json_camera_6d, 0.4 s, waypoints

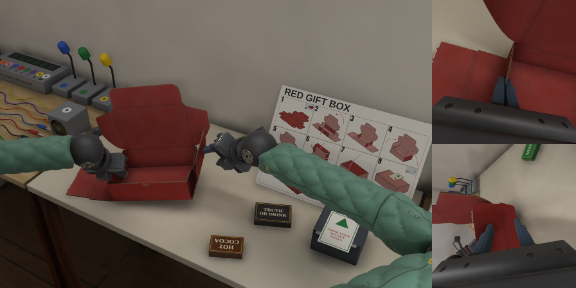R -6 33 1300, -52 10 85, 69 63 36, 44. L -286 87 1395, 21 34 92, 98 -5 -21, 3. Base. Camera 948, -1 -80 -60
{"right": {"position": [-0.006, 0.033, 1.300], "rotation": [0.495, -0.772, 0.398, 0.692, 0.628, 0.356], "gripper": 0.044}, "left": {"position": [-0.286, 0.087, 1.395], "rotation": [0.028, -0.939, 0.343, 0.977, -0.047, -0.210], "gripper": 0.003}, "base": [0.000, 0.000, 0.000]}

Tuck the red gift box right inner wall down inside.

{"right": {"position": [-0.042, 0.070, 1.334], "rotation": [0.530, -0.733, 0.425, 0.619, 0.678, 0.397], "gripper": 0.047}, "left": {"position": [-0.279, 0.088, 1.395], "rotation": [0.112, -0.936, 0.333, 0.990, 0.078, -0.114], "gripper": 0.000}, "base": [0.000, 0.000, 0.000]}
